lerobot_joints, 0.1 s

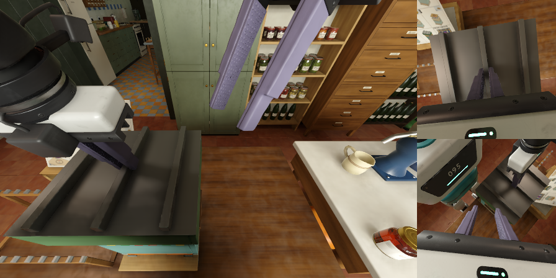R joints 124 30 -79 94 143 -96 134, 310 -32 550, -24 35 -91, 82 57 0, 46. L joints 134 49 -95 133 -64 89 84, 321 166 419, 25 0 -97, 1 -100 1, 14. Torso joints 375. Base. Camera 153 0 648, 72 0 -70, 0 -100 0
{"right_j1.pos": 123.6, "right_j2.pos": 29.8, "right_j3.pos": -79.2, "right_j4.pos": 93.9, "right_j5.pos": 142.6, "right_j6.pos": -96.3, "right_j7.pos": 134.4, "right_grip.pos": 36, "left_j1.pos": 134.2, "left_j2.pos": 49.1, "left_j3.pos": -95.0, "left_j4.pos": 133.3, "left_j5.pos": -63.7, "left_j6.pos": 89.4, "left_j7.pos": 83.7, "left_grip.pos": 11, "t1.pos": 375.2, "forward.pos": 0.0, "left.pos": 0.0, "turn_left.pos": 0.0}

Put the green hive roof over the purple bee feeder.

{"right_j1.pos": 123.6, "right_j2.pos": 29.9, "right_j3.pos": -79.2, "right_j4.pos": 94.1, "right_j5.pos": 142.6, "right_j6.pos": -96.3, "right_j7.pos": 134.4, "right_grip.pos": 36, "left_j1.pos": 133.1, "left_j2.pos": 49.3, "left_j3.pos": -95.5, "left_j4.pos": 134.5, "left_j5.pos": -65.1, "left_j6.pos": 88.6, "left_j7.pos": 84.4, "left_grip.pos": 29, "t1.pos": 375.5, "forward.pos": 0.0, "left.pos": 0.0, "turn_left.pos": 0.0}
